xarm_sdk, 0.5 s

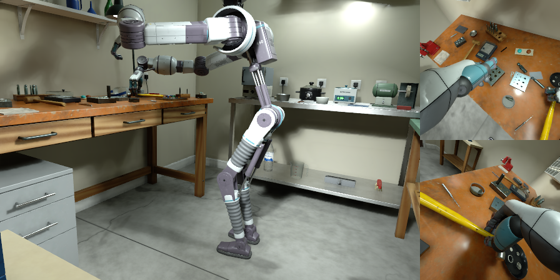R 864 -26 941, 0 1 -100, -8 100 1, 10, tips 22 42 153, 34 73 155, 10 73 154. L 719 214 1180, -7 -39 -92, -52 -77 36, 0, tips 84 -118 98, 33 -101 129, 7 -105 138. Base. Camera -545 1629 1069, 43 -88 -21, -90 -44 4
right.set_servo_cartesian([863.7, -26.2, 940.6, 179.7, -0.3, -175.7])
right.set_gripper_position(75)
right.move_thumb(22.0, 42.1, 152.6)
right.move_index(33.8, 72.7, 154.5)
right.move_middle(10.2, 73.2, 154.4)
left.set_servo_cartesian([719.4, 214.5, 1179.8, 158.4, -8.5, -30.7])
left.set_gripper_position(0)
left.move_thumb(83.6, -118.1, 98.0)
left.move_index(33.4, -100.8, 129.5)
left.move_middle(6.7, -105.1, 137.6)
base.move(0.0, 0.0, 0.0)

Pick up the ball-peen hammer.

right.set_servo_cartesian([860.7, -26.6, 955.0, 179.6, -0.2, -175.7])
right.set_gripper_position(0)
right.move_thumb(25.8, 73.7, 139.1)
right.move_index(30.8, 56.0, 148.3)
right.move_middle(8.1, 57.2, 146.6)
left.set_servo_cartesian([719.1, 214.6, 1179.6, 158.5, -8.5, -30.7])
left.move_thumb(83.4, -118.4, 97.6)
left.move_index(33.3, -100.6, 129.4)
left.move_middle(6.7, -105.0, 137.5)
base.move(0.0, 0.1, 0.0)
